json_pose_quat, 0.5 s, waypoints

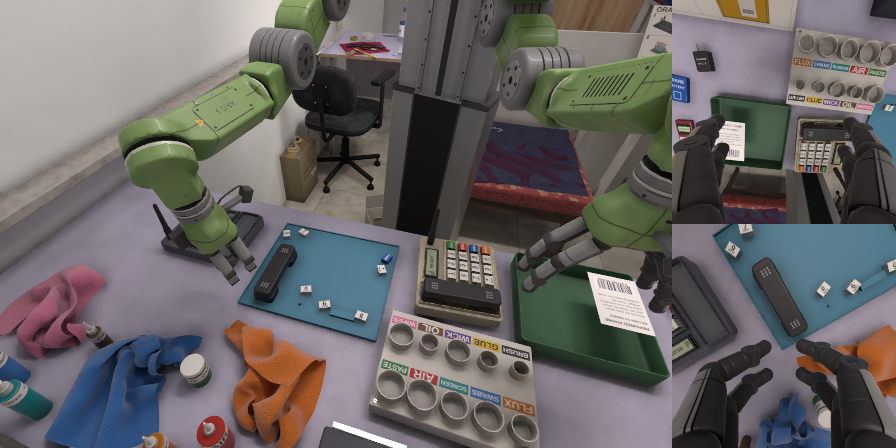R 613 -64 117, -16 2 -99, 16 99 -1, 26, tips 18 -21 146, 18 21 147, -18 21 147, -18 -21 146. L 393 430 217, 0 0 -100, 42 -91 0, 126, tips 18 74 147, 18 -74 147, -18 -74 147, -18 74 147. Base. Camera 805 339 579, -57 -47 -68, -61 79 -3
{"right": {"position": [0.613, -0.064, 0.117], "rotation": [0.082, -0.080, -0.993, -0.002], "gripper": 0.026, "thumb": [0.018, -0.021, 0.146], "index": [0.018, 0.021, 0.147], "middle": [-0.018, 0.021, 0.147], "ring": [-0.018, -0.021, 0.146]}, "left": {"position": [0.393, 0.430, 0.217], "rotation": [0.000, -0.976, -0.216, -0.002], "gripper": 0.126, "thumb": [0.018, 0.074, 0.147], "index": [0.018, -0.074, 0.147], "middle": [-0.018, -0.074, 0.147], "ring": [-0.018, 0.074, 0.147]}, "base": [0.000, 0.000, 0.000]}

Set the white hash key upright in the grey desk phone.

{"right": {"position": [0.531, 0.030, 0.061], "rotation": [0.117, -0.368, -0.922, -0.046], "gripper": 0.027, "thumb": [0.018, -0.022, 0.146], "index": [0.018, 0.022, 0.146], "ring": [-0.018, -0.022, 0.146]}, "left": {"position": [0.392, 0.430, 0.217], "rotation": [0.000, -0.978, -0.210, -0.002]}}
